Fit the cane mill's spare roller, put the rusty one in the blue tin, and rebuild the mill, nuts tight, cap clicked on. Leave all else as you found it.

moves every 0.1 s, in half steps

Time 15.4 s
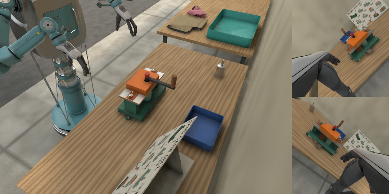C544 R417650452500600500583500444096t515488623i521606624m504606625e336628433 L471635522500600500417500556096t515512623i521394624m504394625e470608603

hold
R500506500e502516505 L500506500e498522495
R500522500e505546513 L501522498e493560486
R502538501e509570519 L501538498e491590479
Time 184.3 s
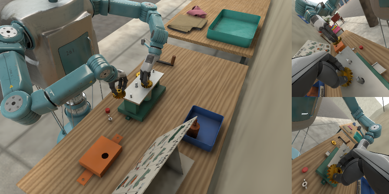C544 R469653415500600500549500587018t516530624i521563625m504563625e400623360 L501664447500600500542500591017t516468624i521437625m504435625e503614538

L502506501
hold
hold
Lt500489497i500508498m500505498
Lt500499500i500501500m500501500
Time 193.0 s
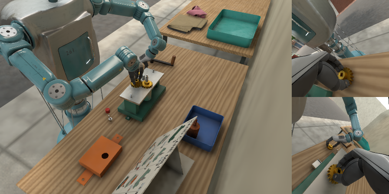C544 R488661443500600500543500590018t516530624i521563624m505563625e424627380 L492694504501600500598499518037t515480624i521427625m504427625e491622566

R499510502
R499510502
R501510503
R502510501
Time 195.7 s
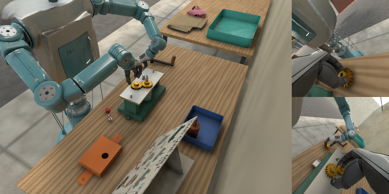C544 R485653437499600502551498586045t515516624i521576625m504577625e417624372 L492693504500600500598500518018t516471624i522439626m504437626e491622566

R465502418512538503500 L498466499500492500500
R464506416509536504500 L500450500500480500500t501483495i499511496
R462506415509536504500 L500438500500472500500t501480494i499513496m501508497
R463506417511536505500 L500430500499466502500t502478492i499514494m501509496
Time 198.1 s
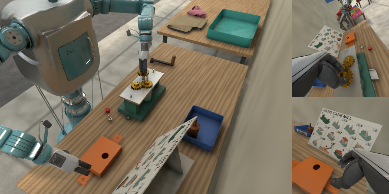C544 R441676338521591537586501449045t515516624i521576625m504577625e345611355 L496656459499600500496500600017t516471624i521439625m504437625e499612555

R497572497 L502502496498498499500
R500536500 L499500502
hold
hold
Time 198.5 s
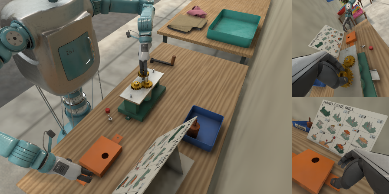C544 R441685338521591537586501449045t515516624i521576625m504577625e346616355 L496657459500600500495500600017t516471624i521439625m504437625e499612555

hold
hold
hold
R498500499
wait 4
L500504500
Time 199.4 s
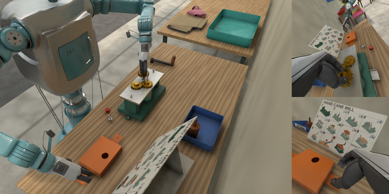C544 R441685338521591536586501449045t515516624i521576625m504577625e346616355 L496657459500600500495500600017t516471624i521439625m504437625e499612555

L501508498
L500510500
L498508499
L498508499500498500500
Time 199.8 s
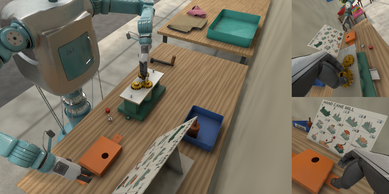C544 R441685338521591536586501449045t515516624i521576625m504577625e346616355 L496659458500600499495501600017t516471624i521439625m504437625e499613555

L500510500
L499510502
L499508502
L500508500
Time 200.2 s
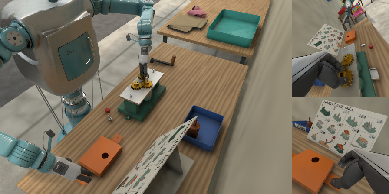C544 R441685338521591536586501449045t515516624i521576625m504577625e346616355 L496661459500600499494501600017t515471624i521439625m504437625e499614555

L500510500
L500512500
L500512500
L500510500
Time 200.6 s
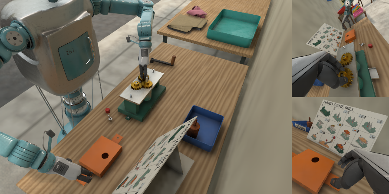C544 R441685338521591536586501449045t515516624i521576625m504577625e346616355 L496663459500600499494501600017t515471624i521439625m504437625e498615555

L500508500
L500506500
R500500500
hold
hold
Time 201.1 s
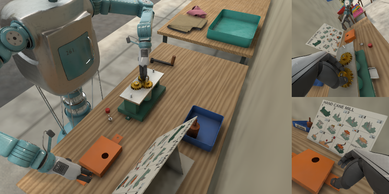C544 R440685338521591536586501449045t515516624i521576625m504577625e346616355 L496664459500600499495501600017t515471624i521439625m504437625e498616555

R500500500503508503500t500496500i500505500m500505500 Lt501486496i500509497m500506498
R502500501504516506500 L500500500t500498500i500502500m500501500
R503500499503512503500 Lt500501500i500499500m500499500
Lt500501500i500499500m500499500
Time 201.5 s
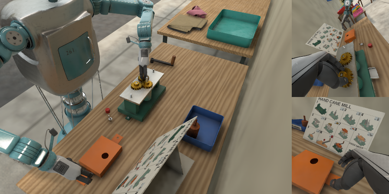C544 R441685338521591537582504443054t515513624i521581625m504581625e346615355 L496664459500600499495501600020t515472624i521437626m504436626e498616555

Lt500502499i500498499m500498499
R500500500 L502492501t500502500i500498500m500497500
L503460499t500507500i499491500m500491500
L500426496502498501500t500511500i500487500m500485499
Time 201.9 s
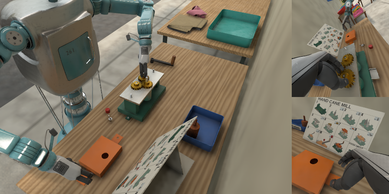C544 R441685338521590537582504443054t515512624i521581625m504581625e346615355 L496661459500600499494501600027t515475624i521433626m504432626e499614555

L492418482499492502500t500513500i500485500m500482498
L485430463498486506500t500509500m500490499
L480456444496478509500m500498500e519484445
L475482429495470511500e517496433
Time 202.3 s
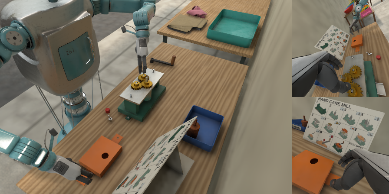C544 R441685338521591537582504443054t515512624i521581625m504581625e346615355 L493646449495600497481502598054t515488624i521419626m504418625e502609547

L470498420493466512500e513508423
L469502418492466514500
L469504418492466514500
L469504420491466511500
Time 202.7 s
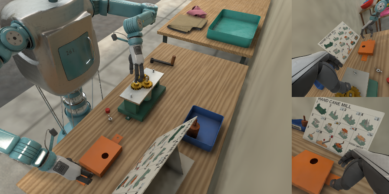C544 R441685338521591537582504443054t515512624i521581625m504581625e346615355 L486646431487599490456504590054t515488624i521419626m504419625e504612530

L469504420491466511500
L467502417493466512500
L467502417493466512500
L467504419493466512500e473510413
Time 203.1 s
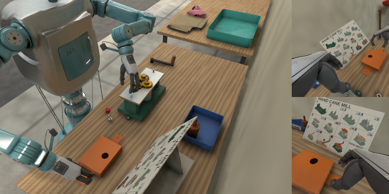C544 R441685338521591537582504443054t515512624i521581625m504581625e346615355 L479647413481596481435503576054t515488624i521419626m504419625e500616510

L469504420491466511500e468508415
L469504420491464511500e461508417
L469510424493464512500
L471516429493466512500
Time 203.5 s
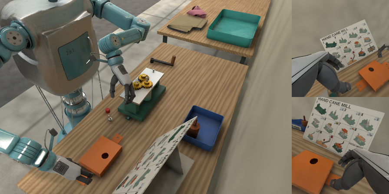C544 R441685338521591537582504443054t515512624i521581625m504581625e346615355 L472648396479593470417499556054t515488624i521419626m504419625e492617492

L476530438491470511500e461504443
L478546448492474510500e463512454
L484568461496484505500
L489592474
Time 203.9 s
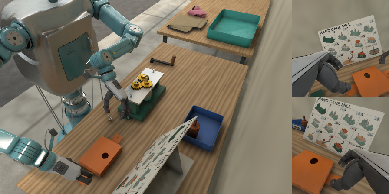C544 R441685338521591537582504443054t515512624i521581625m504581625e346615355 L467660385479591464410496542054t515488624i521419626m504419625e483621482

L495604485
L498606495
L499594502e482540508
L501576503e486528507
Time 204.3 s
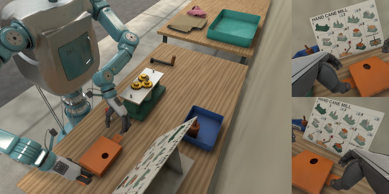C544 R441685338521591537582504443054t515512624i521581625m504581625e346615355 L467681384479591463410496543054t515488624i521419626m504419625e478632482

L502544501
hold
hold
hold
hold
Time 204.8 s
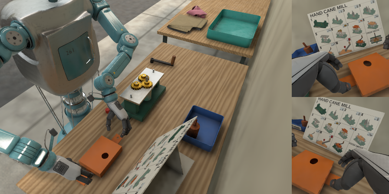C544 R441685338521591537582504443054t515512624i521581625m504581625e346615355 L467685384479591463410496543054t515488624i521419626m504419625e476634482

R496524509 L493524495500502500500
R495546517499502502500 L487546490
R498546514 L488546488500502500500
R504534512 L493534491
